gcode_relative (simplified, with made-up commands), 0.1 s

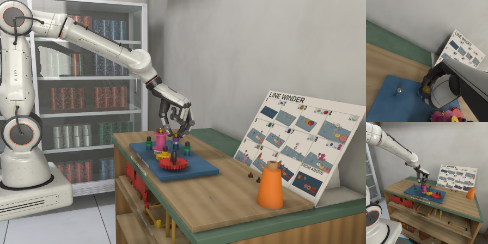R 568 -142 101, 0 0 -100, 86 -52 0, 18, tips 18 47 176, 35 83 177, 9 89 178, -15 61 79, -31 60 72. Base. Camera -91 -1173 389, 55 81 -20, 83 -56 2

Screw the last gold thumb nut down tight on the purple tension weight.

G91 G1 X0.0 Y0.0 Z0.0 A0.0 B0.0 C0.0 S2.7
